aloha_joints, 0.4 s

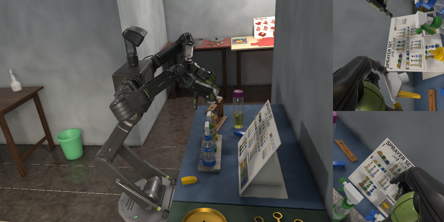R joints 119 76 -96 122 83 -69 36, 449 -290 1106, 10 3 -99, 97 21 11, 64, tips 15 -7 124, 15 100 125, 6 43 74, -10 40 66, -22 39 59. L joints 118 29 -110 125 34 -50 54, 480 -20 1089, 67 1 -74, -36 88 -31, 50, tips 17 -2 125, 16 -89 126, 6 -45 62, -10 -43 56, -22 -42 51. Torso joints 407. Base. Camera 533 -1506 1642, -21 89 -41, 98 18 -11
[2.066, 0.514, -1.919, 2.185, 0.601, -0.880, 0.935, 0.52, 0.017, -0.002, 0.125, 0.016, -0.089, 0.126, 0.006, -0.045, 0.062, -0.010, -0.043, 0.056, -0.022, -0.042, 0.051, 2.077, 1.335, -1.680, 2.121, 1.450, -1.207, 0.628, 0.67, 0.015, -0.007, 0.124, 0.015, 0.100, 0.125, 0.006, 0.043, 0.074, -0.010, 0.040, 0.066, -0.022, 0.039, 0.059, 0.407, 0.000, 0.000, 0.000]

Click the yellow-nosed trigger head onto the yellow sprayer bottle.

[2.057, 0.273, -1.984, 2.167, 0.427, -0.913, 0.758, 0.36, 0.020, -0.046, 0.118, 0.019, -0.046, 0.117, 0.006, -0.045, 0.062, -0.011, -0.042, 0.057, -0.021, -0.041, 0.052, 2.077, 1.334, -1.680, 2.122, 1.449, -1.206, 0.629, 0.67, 0.016, -0.007, 0.125, 0.015, 0.100, 0.125, 0.006, 0.043, 0.074, -0.010, 0.041, 0.065, -0.021, 0.039, 0.059, 0.407, 0.000, 0.000, 0.000]
